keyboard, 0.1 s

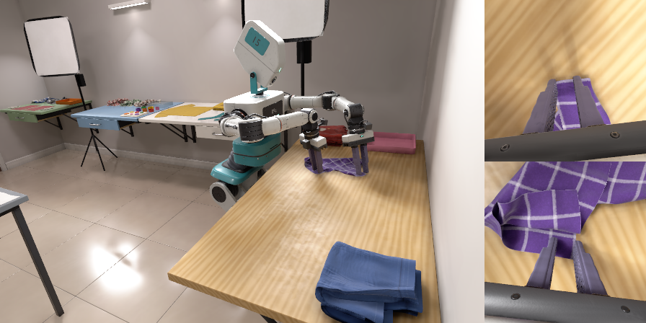R 296 569 1236, 18 98 9, 43 0 -90, 26. L 474 568 1175, 10 96 -26, -94 0 -35, 26. Base. Camera 1369, -3 38 92, 100 8 0

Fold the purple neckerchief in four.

R> f1
